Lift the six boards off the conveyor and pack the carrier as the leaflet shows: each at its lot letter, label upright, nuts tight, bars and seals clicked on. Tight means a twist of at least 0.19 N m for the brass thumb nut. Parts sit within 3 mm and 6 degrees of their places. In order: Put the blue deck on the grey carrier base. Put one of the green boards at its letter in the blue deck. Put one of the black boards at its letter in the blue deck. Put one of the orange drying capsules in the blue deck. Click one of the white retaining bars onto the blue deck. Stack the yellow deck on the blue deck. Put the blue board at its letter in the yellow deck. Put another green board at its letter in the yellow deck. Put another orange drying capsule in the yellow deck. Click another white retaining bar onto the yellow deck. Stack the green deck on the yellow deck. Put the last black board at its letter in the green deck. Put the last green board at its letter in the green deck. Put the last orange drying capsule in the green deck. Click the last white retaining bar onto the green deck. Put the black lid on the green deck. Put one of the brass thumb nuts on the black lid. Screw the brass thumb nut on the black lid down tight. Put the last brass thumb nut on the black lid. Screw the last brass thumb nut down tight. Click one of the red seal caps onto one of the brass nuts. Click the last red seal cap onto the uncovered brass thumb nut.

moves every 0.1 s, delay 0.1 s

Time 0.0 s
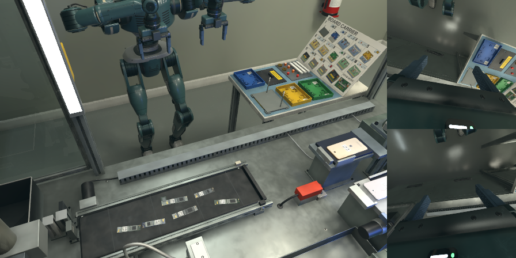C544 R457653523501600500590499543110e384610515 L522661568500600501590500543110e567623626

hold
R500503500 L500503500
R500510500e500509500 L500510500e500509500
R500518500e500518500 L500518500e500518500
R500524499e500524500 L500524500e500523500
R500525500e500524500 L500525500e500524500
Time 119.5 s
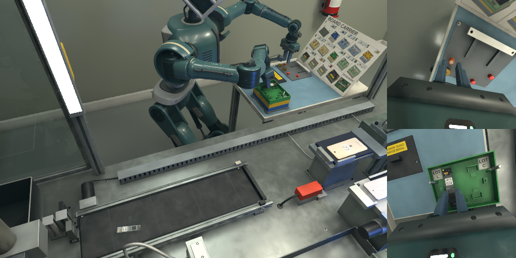C544 R593709546532594512535500406019e550645470 L639724629500600500550500414021e575651663

R500508500
R500507500e500499500
R500505500e500499500
R500503500
hold
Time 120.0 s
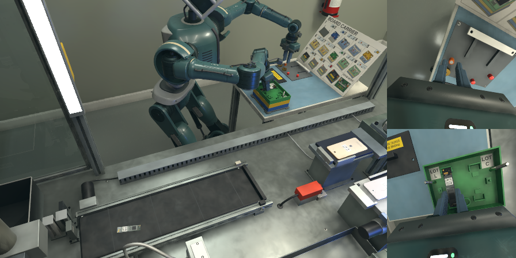C544 R593713546532594513536500407019e550646470 L639724629500600500550500414021e575651663

hold
R500501500500500500510
R500501500500500500507
hold
hold
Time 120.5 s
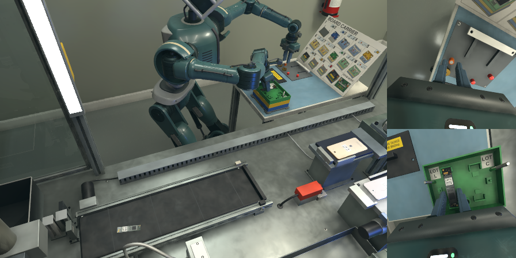C544 R593714546532594513536500407026e550647470 L639724629500600500550501414021e575651663

R500499500
R500493500
R499486499
R498476494
R495470487500502500500
R489473473500510500500
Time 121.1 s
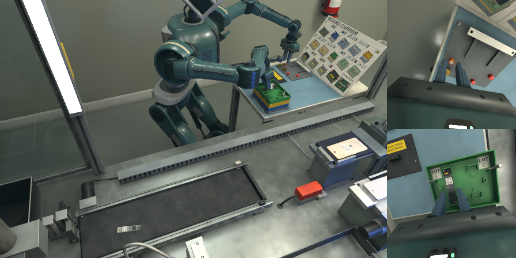C544 R593708545532594513536500407026e549644468 L639724629500600500550500414021e575651663

R484481460500518500500
R480490450500522501500
R479497447500523501500
R478501446499523500500e472494464
R478501446499523500500e470494467
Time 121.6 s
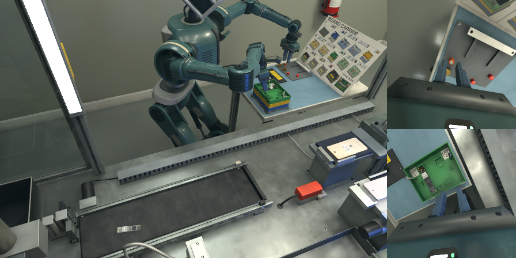C544 R584699524535594503506501400026e539638453 L639724629500600500550500414021e575651663

R478500446500523501500e467496468
R478500446500523501500e465500469
R477501446500523501500e463501472
R477501447499524500500e461501473
R478501447499523500500e459502476
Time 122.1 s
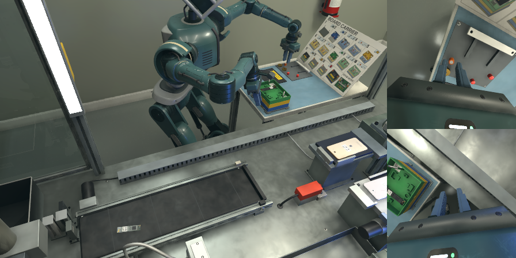C544 R572699495532594489465501406026e520636436 L639724629500600500550500414021e575651663

R478500447499523500500e457504478
R477500447500523501500e455504481
R476500447500523501503
R476500447500523501500
R476501448499523500500
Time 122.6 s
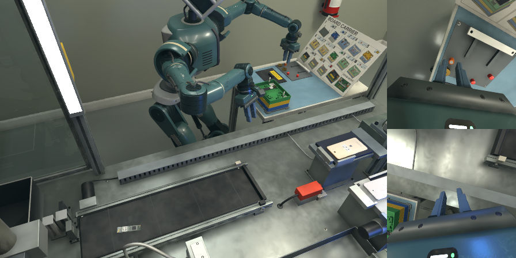C544 R559699467525594476429501429029e496639425 L639724629500600500550500414021e575651663

R474501449499523500500
R470501452500523500500
R466502454500523501500
R463503456499523501500
R460504460499522500500
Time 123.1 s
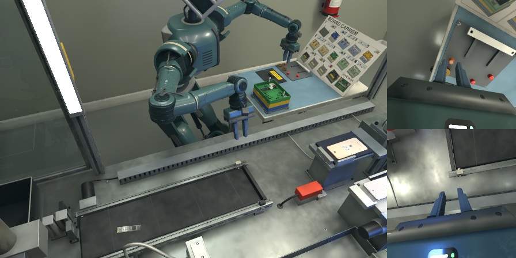C544 R544700441513594469406501465029e471645422 L639724629500600500550500414021e575651663

R458504463499522500500
R456504463500523500500
R457504463500523501503
R457504463500523501500
R458504464499523500500e468511516
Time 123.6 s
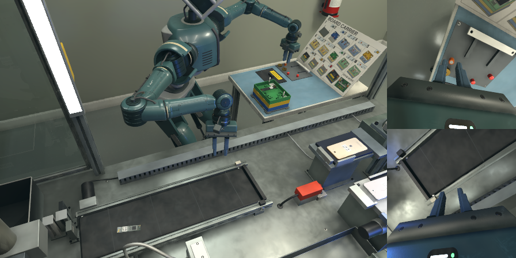C544 R521702421498594466400500506032e448651427 L639724629500600500550500414021e575651663

R457504463499523500500e472513516
R456504463500523501500
R457505464500522501500
R456505464499523500500
R457504463499523500500
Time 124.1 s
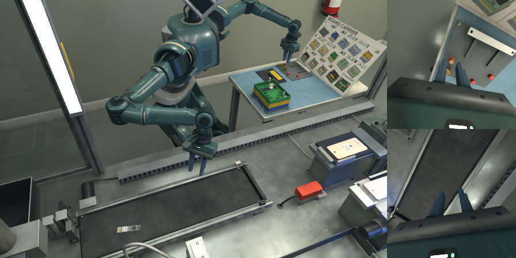C544 R498705402484594470411500546032e434657435 L639724629500600500550500414021e575651663

R458504464500523501500e491506507
R458504464500523501500
R457504465499523500500
R458503465499522500500
R458503465499522500500
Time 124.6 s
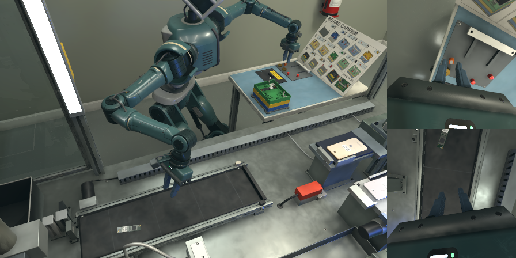C544 R475707383473594479438500579032e429659439 L639724629500600500550501414021e575651663

R459504464499522501500e509499493
R460506465499522501500
R463510467499521500500
R468514472499519500500
R479518481499514501500
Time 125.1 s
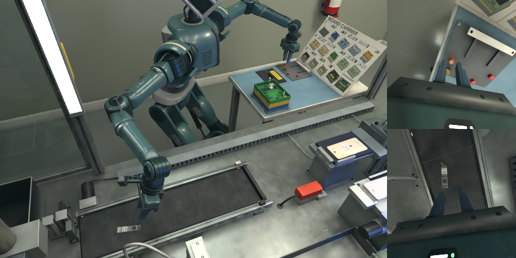C544 R453710365467594492475500597032e434657435 L639724629500600500550500414021e575651663

R490519490499508501500
R498514496499503500500
R500508498
R501503499500500500500
hold
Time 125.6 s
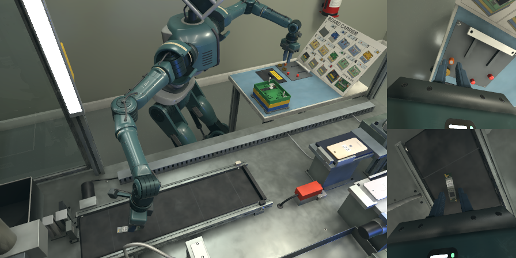C544 R447718360466594496489500599032e440655432 L639724629500600500550500414021e575651663

hold
hold
hold
R500507500 L500506500
R500513500 L500512500
R500513500 L500512499
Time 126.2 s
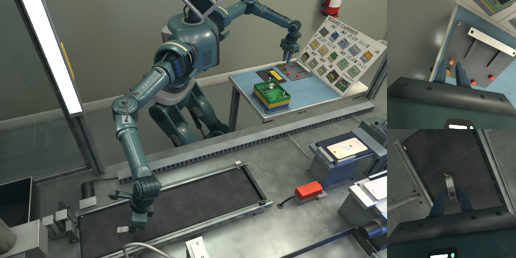C544 R447720360466594496489500599032e440655431 L639726629500600500550501414021e575651663

R500508500 L500508499
R500504500 L500504500
hold
hold
R500500500500500500481 L500500500500500500487
hold
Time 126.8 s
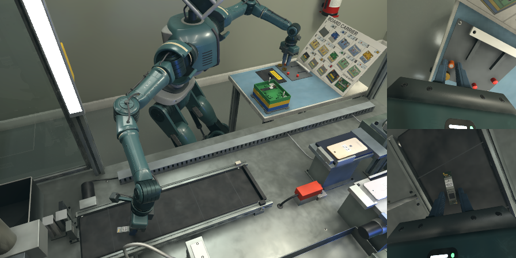C544 R447723360466594496489500599032e441655431 L639729629500600500550501413021e576652663

hold
hold
hold
hold
R500500500500500500493
R500500500500500500504
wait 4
R501494500
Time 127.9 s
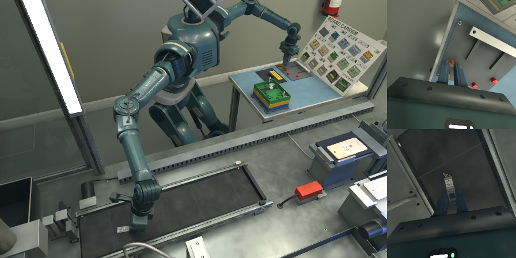C544 R447723360466594496489500599019e441655431 L639728629500600500550500414012e576652663

R502486501
R509479508
R517475516500499500500
R528479525500493500500e485508509
R536487532500487500500e484510511
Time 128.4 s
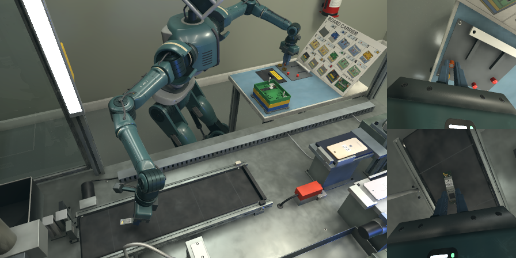C544 R452714364466594495487501599019e437655433 L639728629500600500550500414012e576652663

R540492535501481500500
R542493537501477500500
R543493538501475500500
R544493538501475500500
R543494538501475500500e502502499
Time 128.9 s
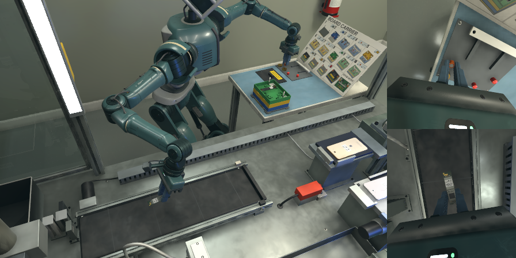C544 R473709383470594482451501587019e431658438 L639728629500600500550500414012e576651663

R544494538501474500500e504502497
R544493538501474500500
R545493539501475500500
R544493538501475500500
R544493538501474500500
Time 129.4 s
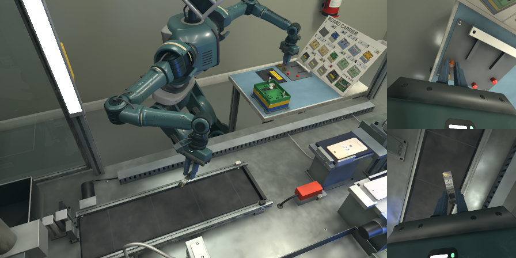C544 R497705402481594471417501556019e433657436 L639728629500600500550500414012e576652663

R544494538501475500500
R544494539501475500500
R545493538501475500500
R545492539501474500500
R544493538501475500500
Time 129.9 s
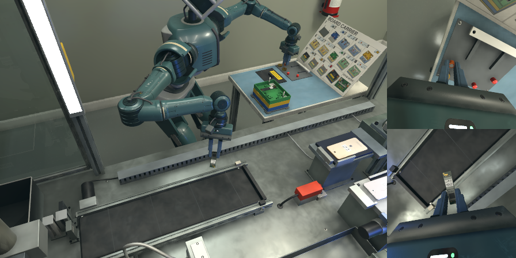C544 R520701422495594465401500513019e447652428 L639728629500600500550500414012e576652663

R543494538501475499500e541484490
R544496539500475499500e546482492
R544497539500475499500e548482495
R544499540501475500500
R544499539501475500500
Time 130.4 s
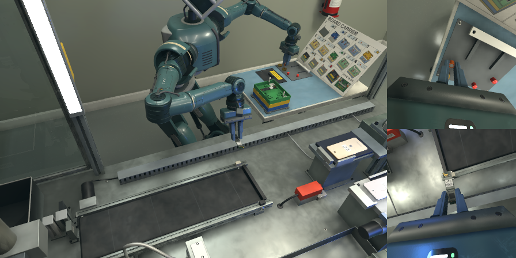C544 R541699441510594466404500471019e471644422 L639728629500600500550500413012e576652663

R544500540500475500500
R544501540500475499500
R545500540501475499500e546491511
R544500540501475499500
R544499540500475499500
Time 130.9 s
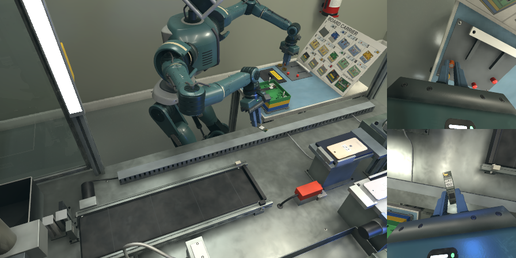C544 R567699464524594476430500429019e497638425 L639728629500600500550500414012e576652663

R544500541500475500500
R544500540500475500500
R543500540501475499500e536498522
R539500542501475499500
R534499546500475499500
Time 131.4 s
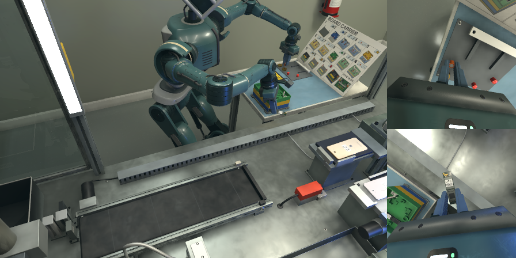C544 R590699486533594490470500405019e520637435 L639728629500600500550500413012e576652663

R523500551500475499500
R513500555500475499500
R505500558501475500500
R501500559501475500500
R499505553500479500500
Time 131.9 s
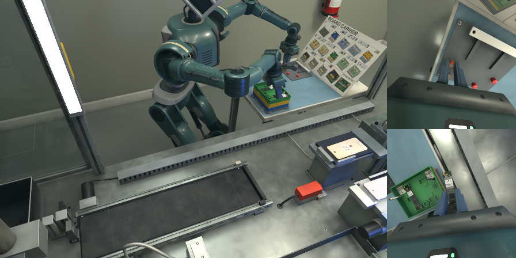C544 R599699514534594505515500401019e536639449 L639728629500600500550500413012e576652663

R498512546500483500500e519504527
R499519530500491500500e513506519
R500521513e507511509
R500516504501500500500e502510501
R500508501
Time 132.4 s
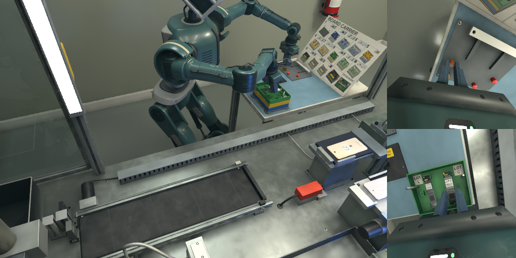C544 R598707531532594512535500406019e544642460 L639728629500600500550500413012e576652663

hold
R500501500
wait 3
R501506500
R501511500
R500512499
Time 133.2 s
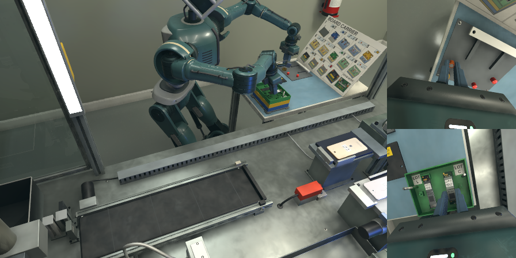C544 R598709531532594512535500406019e545644460 L639728629500600500550500413012e576652663

R500509499
R500506500
R500505500
R500503500
hold
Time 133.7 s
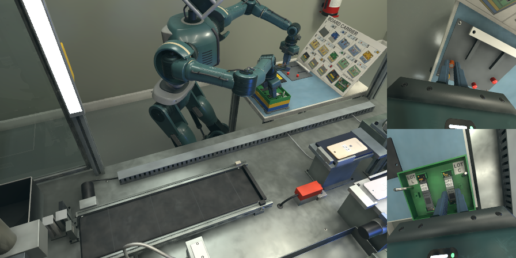C544 R598713531532594512535500406019e545647460 L639728629500600500550500413012e576652663

hold
R500501500500501500510 L500496500
R500500500500501500507 L499488499
R500493500 L497477493
R500483500 L492471485
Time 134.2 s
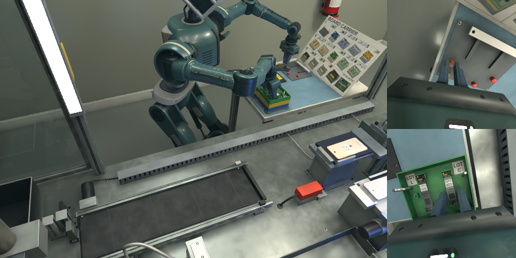C544 R598714531532594512534500406026e545647460 L639726629500600500550500414012e575651663

R500470499 L485471473500501500500
R499461497 L480475463500502500500
R492461485 L476480457500503500500e505493495
R485468471 L475484454500503501500e509492492
R479480459499504502500 L474485452500503501500e513493489
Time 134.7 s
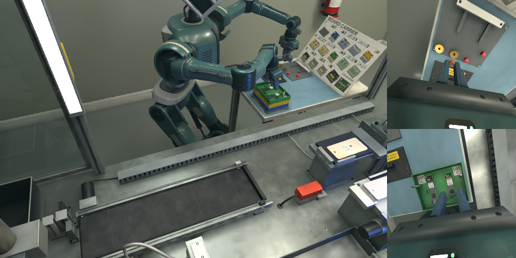C544 R597698529533594512534500406026e542639457 L631713614501600500548500412012e575649663

R476491453499508504500 L475486453500503501500e515492486
R475496452499512505500 L475486453500503500500
R473497450498515506503 L474485452
R473497450498516506500e466494474 L474485453500502501500
R474497451499517507505e465495476 L475487454500503501500
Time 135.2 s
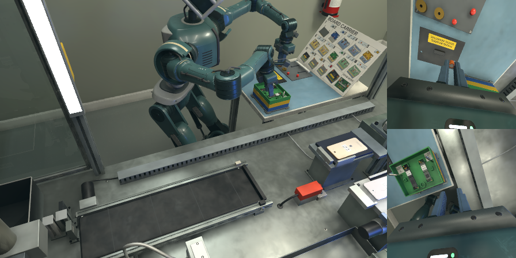C544 R584692505528596506518500402029e526635440 L617705588501600501544501410012e584644655

R474497451500517507500e463498477 L475489452500503500500
R473497451500517507505 L474491451500503500500
R472497451500517507500 L474494451
R473496451500516507506 L474497451499502501500
R474496452500516506500 L474500451499503501500e517491455
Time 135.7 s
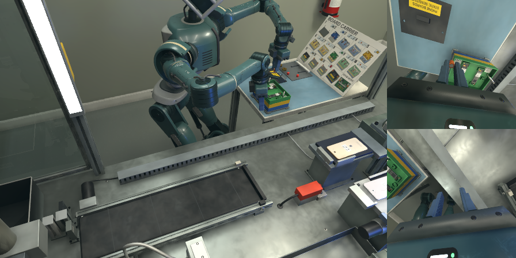C544 R571690481519598499491501400039e505635428 L605700566500600502540501408012e595639637

R474496452501516506505 L475502452500503500500
R473497452502517506500 L476507456500503500500
R474497454502516506505e464504494 L480514463
R476496457501515506500 L488520476
R479496463501512505505 L495520488
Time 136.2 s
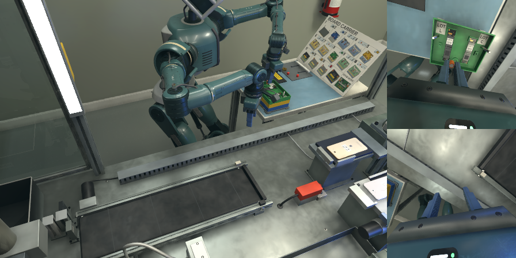C544 R555688453506600498459501409055e484638423 L590702539500600502535501407012e602637612

R485498473501509504500 L498515497
R490499482501506502500 L500508500500501500500
R495499491500503501500 L500503501
L500501500
hold
